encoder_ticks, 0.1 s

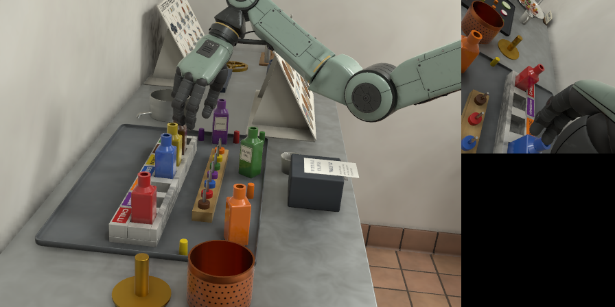R joints 29 51 67 40 -106 -82, 730 -216 168, 17 -7 -98, 42 91 1, 56, tips 20 17 149, 31 92 150, 8 92 150, -13 48 78. Torso joints 679. Base. Camera 567 943 594, 7 -91 -40, -99 -10 6
2379,2629,2813,2505,842,1116,56,20,17,149,31,92,150,8,92,150,-13,48,78,679,0,0,2048

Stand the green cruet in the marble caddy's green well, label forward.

2410,2566,2939,2508,826,1126,58,19,17,149,31,93,150,8,94,150,-13,48,79,679,0,0,2048
